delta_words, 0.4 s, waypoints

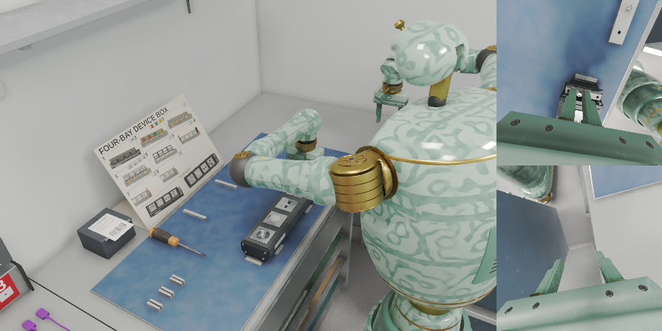R 455 785 1385, 1 100 0, -85 0 53, 61. L 118 834 1131, -4 100 1, 85 4 -52, 13. Base. Camera 904, -4 56 83, 100 8 0

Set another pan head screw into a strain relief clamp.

R right 0 L right 11 up 22 away 10 tipaway 0 B500500500
